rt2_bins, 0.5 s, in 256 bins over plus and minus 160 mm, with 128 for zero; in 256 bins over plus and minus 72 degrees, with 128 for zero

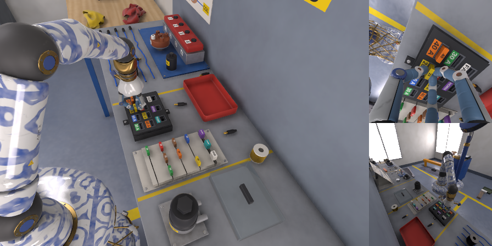R 304 417 54, 2 0 -100, 97 23 2, 9, tips 0 -13 144, 7 10 144, -7 10 143. Camera 384 -188 677, 13 62 -77, 99 -14 5

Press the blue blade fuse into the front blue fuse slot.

0 128 128 133 128 128 128 207 128 122 130 137 130 131 119 129 131
